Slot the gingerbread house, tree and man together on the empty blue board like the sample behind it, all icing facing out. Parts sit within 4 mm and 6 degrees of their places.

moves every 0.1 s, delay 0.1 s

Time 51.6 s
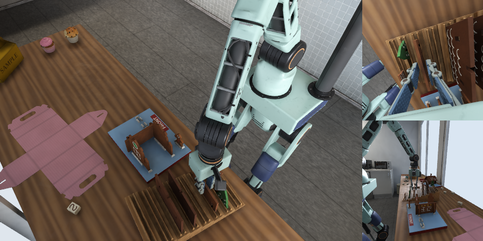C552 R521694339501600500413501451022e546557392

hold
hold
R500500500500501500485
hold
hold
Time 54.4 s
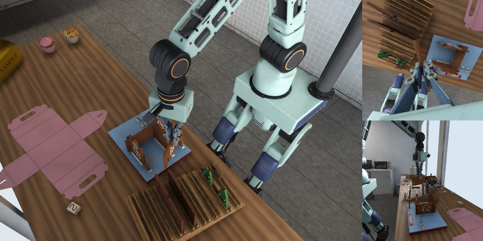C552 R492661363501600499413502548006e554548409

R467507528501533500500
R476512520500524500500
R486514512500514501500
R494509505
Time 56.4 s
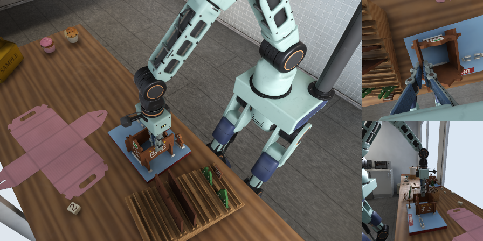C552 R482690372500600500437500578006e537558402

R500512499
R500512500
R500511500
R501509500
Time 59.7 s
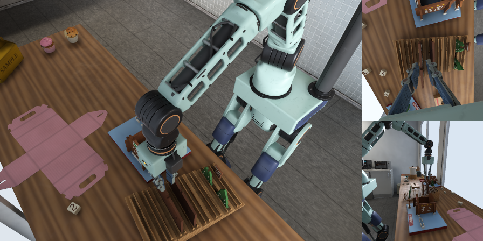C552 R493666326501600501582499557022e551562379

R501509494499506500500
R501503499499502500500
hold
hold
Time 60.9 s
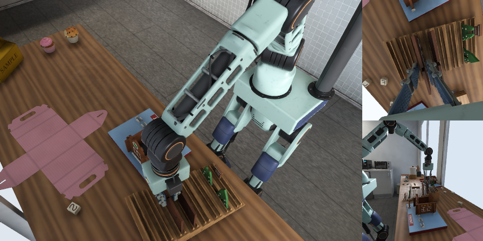C552 R493680323500600501587499549022e549566374

R500503500
R500501500
hold
hold
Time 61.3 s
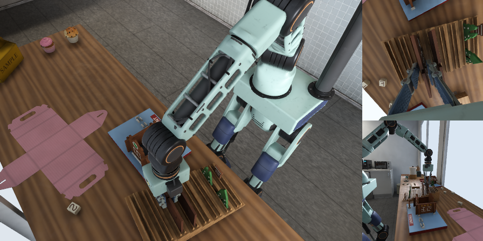C552 R493682323500600501587499549022e549567374

R500500500500500500485
hold
hold
hold
hold
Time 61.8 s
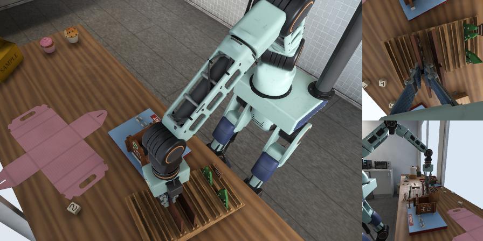C552 R493682323500600501587499549007e549567374

hold
R500499500500500500497
hold
hold
R500500500
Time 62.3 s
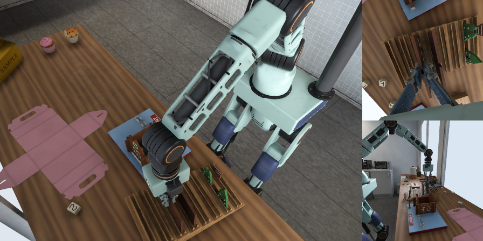C552 R493682323500600501587499549006e549567374

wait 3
R500491501
R500480501
R500466501500499500500
R499455503501498500500
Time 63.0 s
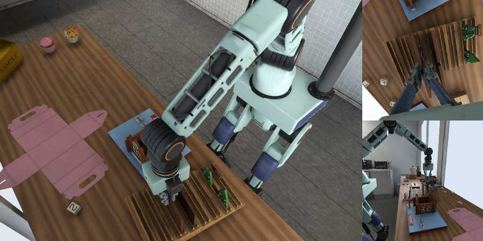C552 R493676323500600501587499549006e551564376

R496449510504493499500
R493451519508487498500
R489463531513479497500
R487479539517473497500
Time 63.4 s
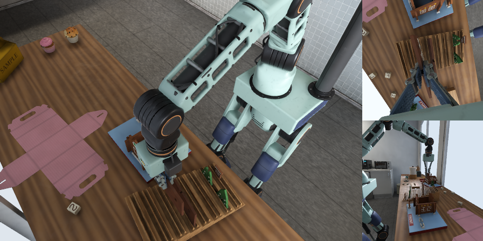C552 R491655329501600509579494561006e552560381

R485495542518471496500
R484505542518470496500
R484511543519469496500
R485512543519470497500
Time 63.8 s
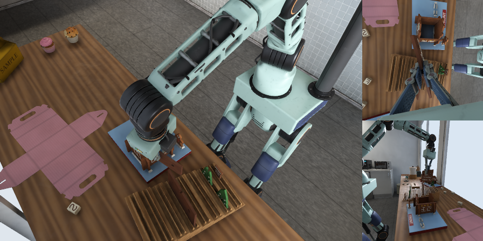C552 R484653347497594534545471584006e549562380

R485512542519470497500
R485512541518470497500
R484513542518470496500
R484514542518470496500
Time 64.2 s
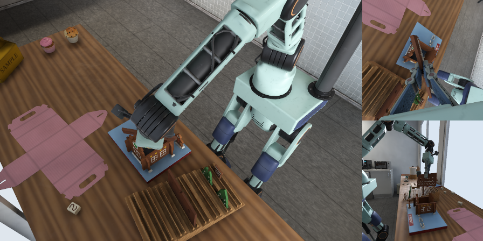C552 R478659365481583553504447585006e551561381

R484519541518470497500
R485525540518470497500
R488534533515475497500
R491539525511481498500
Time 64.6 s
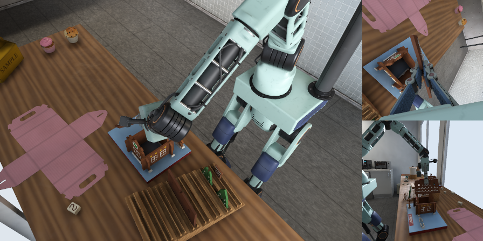C552 R471667383460569560468428561006e551561380

R495535514506489499500
R499526506503495499500
R500513502
hold
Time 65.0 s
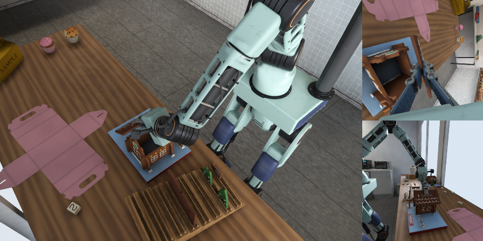C552 R469680388452564560459424549006e549566374

hold
hold
R500500499
R501501498500500501500
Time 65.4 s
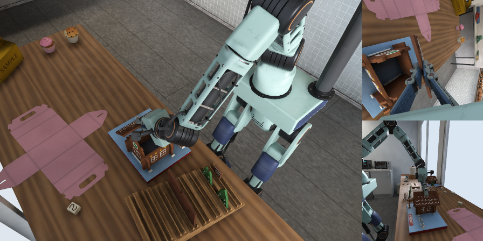C552 R469681388452565560459424550006e549566374

R502503496499500502500
R502504496
R502504497
R502504497
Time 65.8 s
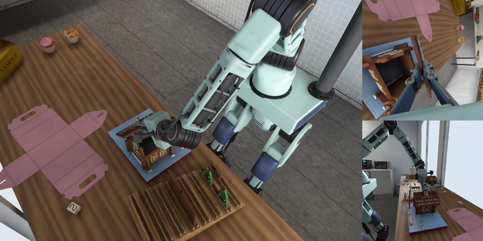C552 R469682387451564559460423550006e550567373

R503504497
R503504497
R502504497
R502504497
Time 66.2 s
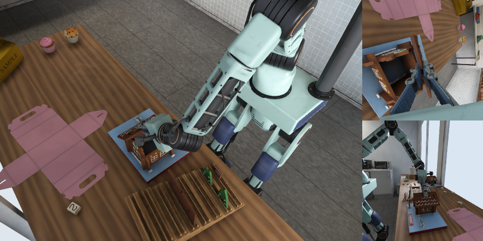C552 R470684386451564559460423550006e550568372

R502504497e497502499
R502504497
R502503498
hold
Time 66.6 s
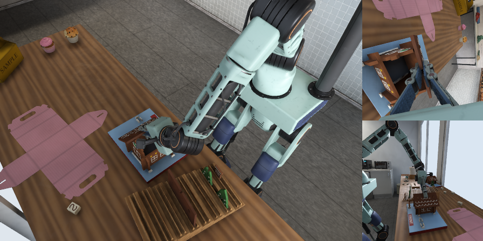C552 R471686385451564559460423550006e549569371

hold
R500501499500500500515
hold
hold
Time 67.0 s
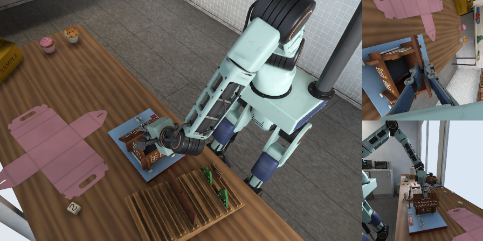C552 R471686384451564559460423550019e549569371

hold
hold
hold
R505493494
R510486488
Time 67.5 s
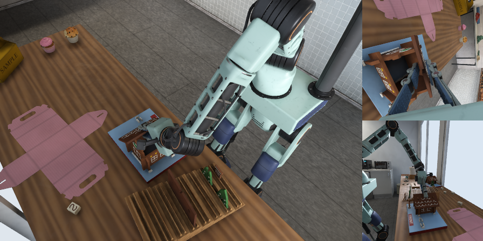C552 R472685384451564559460423550021e550569371

R513480484
R512476485499502499500
R509469487494510498500
R507466489489519496500
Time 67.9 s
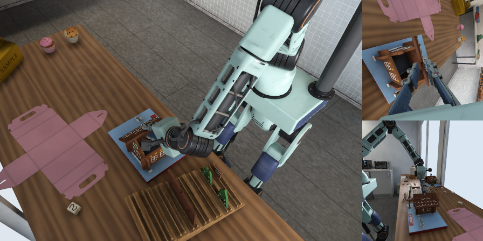C552 R477674377456567559462426556021e554563376

R506475490485525494500
R506487488483528493500
R506496487482530493500
R506501487482531494500
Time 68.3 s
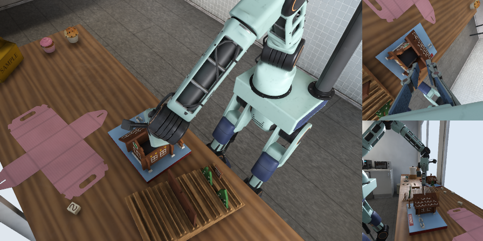C552 R480667372486584553484446582021e548561382

R507502487482531494500
R507501486481530493500
R506501486481530493500
R506501486482530494500
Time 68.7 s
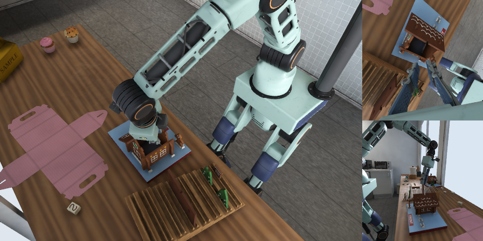C552 R483667365514595528521470593021e541562388

R506502486482530494500
R506501486481530493500
R506502486481531493500
R506503486482530494500
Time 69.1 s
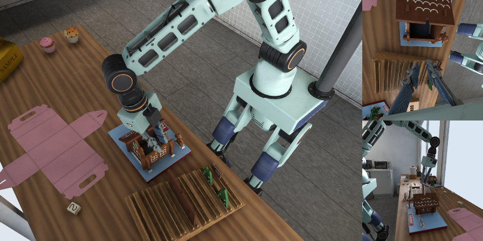C552 R486668359528596492560489580021e538559396

R506506486482529494500
R505509488484526494500
R503513491488519496500
R502515495493511498500
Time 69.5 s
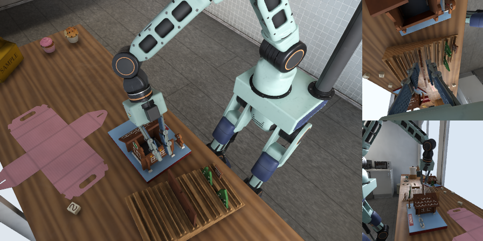C552 R488672354526588460585499553021e537557403

R501510498497505499500
hold
hold
hold
R502506496
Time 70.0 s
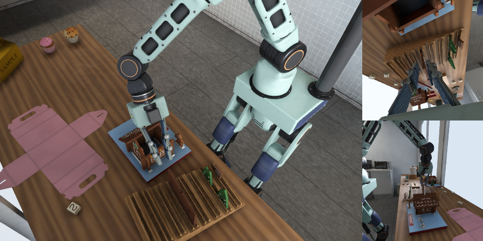C552 R488674353525587457587499549021e536558404

R503512492
R504516490
R504516491
R505518492
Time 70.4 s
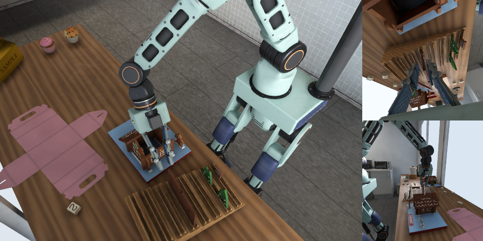C552 R490679350525587457587499549021e534560401

R506518491
R505518491
R504515492
R503511494
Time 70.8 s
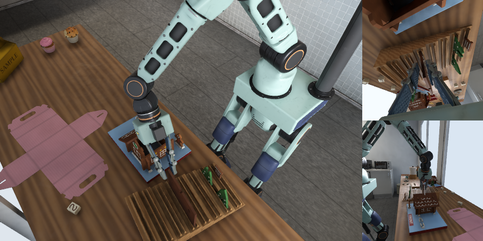C552 R492687347525587457587499549021e531563398

R502506496
R501503499
R501501500
hold
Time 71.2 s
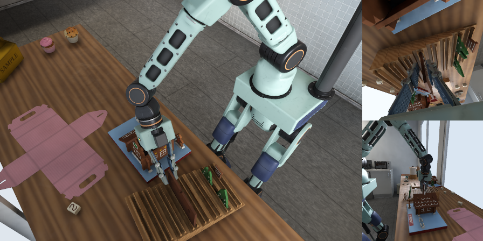C552 R493690345525587457587499549021e530564398

hold
R500500500500500499478
hold
R500500500500500500500
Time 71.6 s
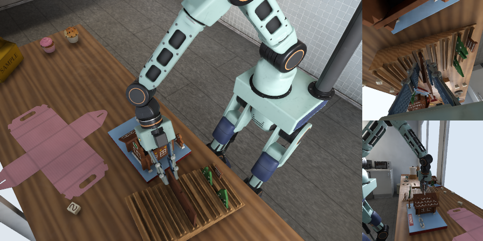C552 R493690345526586457587498549014e530564397

hold
hold
hold
hold
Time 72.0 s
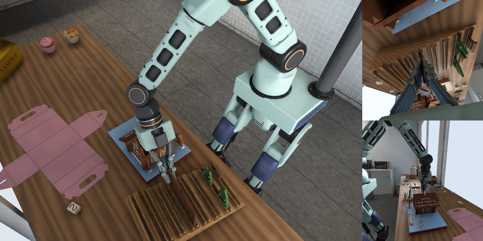C552 R493690345526587457587499549006e530564398

hold
R500491501
R500481502499501499500
R501472508499507495500
R502468516498515490500
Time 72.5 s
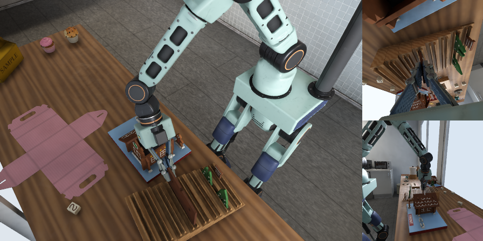C552 R493684346526586456588498548006e534561400

R502472523497521485500
R503479528496525481500
R503486529495527480500
R504489529496528480500
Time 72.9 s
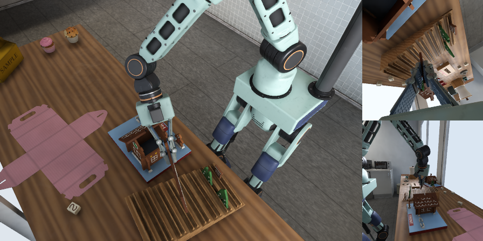C552 R494673356528578443596478517006e536557409

R503491529496527481500
R503492529496527481500
R503493530496527480500
R503495529496526480500
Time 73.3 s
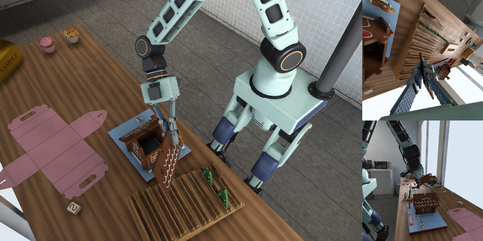C552 R495669369521566428585451480006e537555416

R503500529496527480500
R503508529496526481500
R502523524497522485500
R501535519498517488500
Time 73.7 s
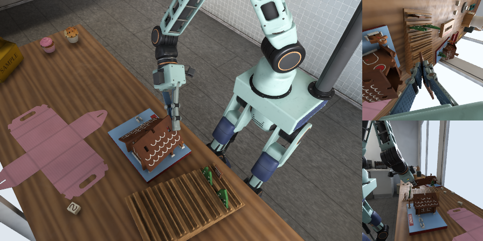C552 R496671381508557418554429455006e532557422

R501533510499510493500
R500523504500504497500
R500511501
R500504500
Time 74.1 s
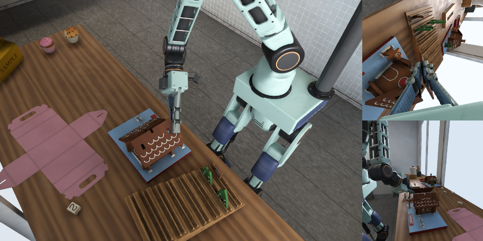C552 R496683385503555417540423450006e523564423

hold
hold
hold
R499501501
R498503502499500500500
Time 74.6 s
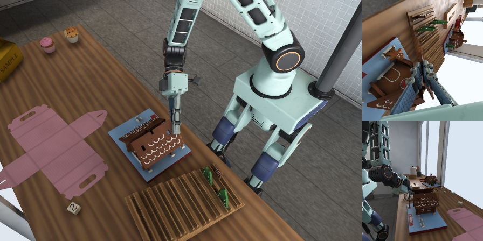C552 R496683385503556417541424450006e523564423

R498505503498500499500
R498505503
R498504502
R498504502
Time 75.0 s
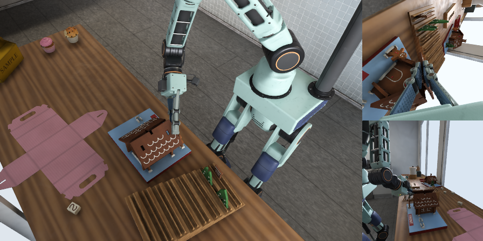C552 R495685386504554416540422451006e520566424

R498504503
R497504503
R497505504
R496507505
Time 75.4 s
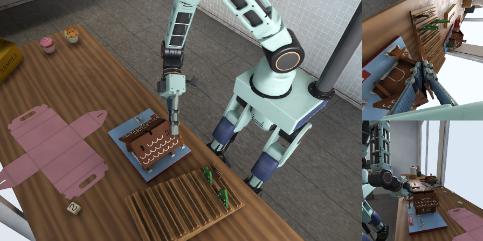C552 R495687387504554416541422453006e518568425

R500500500
R500499500502501499500
hold
hold
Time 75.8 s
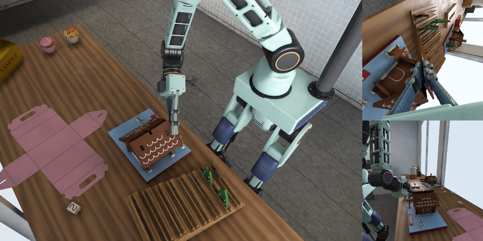C552 R495686387504554416541422452006e519567424

R500500500
hold
R500499500500501500500
R501498500
R501498499501500500500
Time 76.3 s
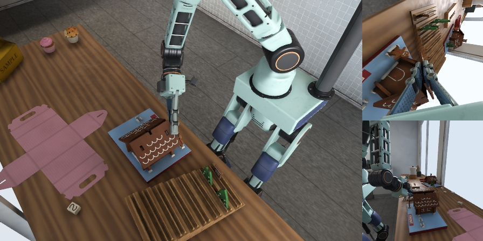C552 R495686387503554416540422451006e519567424

hold
R500501499500500499500
R499503501
R498504503
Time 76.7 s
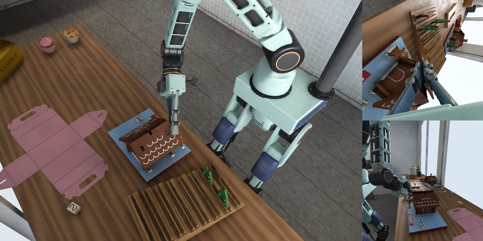C552 R495687387504555417539422451006e519567424

R497504503
R497504503
R498504503
R498504503500501501500
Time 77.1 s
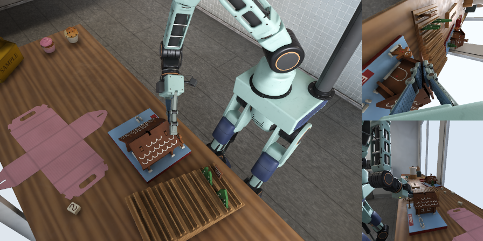C552 R494688388504555417539422451006e517569425

R498503503
hold
hold
R499501501501500499516
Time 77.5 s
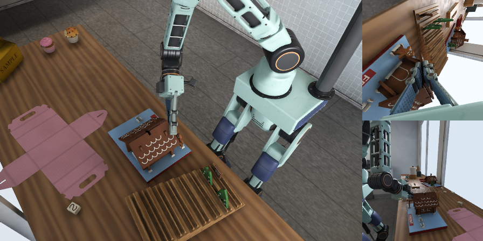C552 R494689388504555416540422451006e517569425

hold
hold
hold
hold
